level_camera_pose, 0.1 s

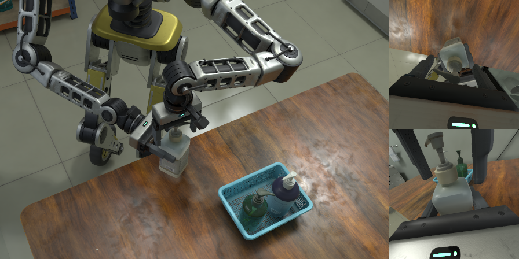R 27 940 644, 87 10 -48, -48 0 -87, 65. L 19 884 650, 0 100 0, -88 1 -48, 92. Camera 1042, 6 80 60, 100 -8 0
R507735411587510452452500413065 L505721413500600500412501452092

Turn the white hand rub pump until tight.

R507735411587510452451500413054 L505721413500600500445500417092
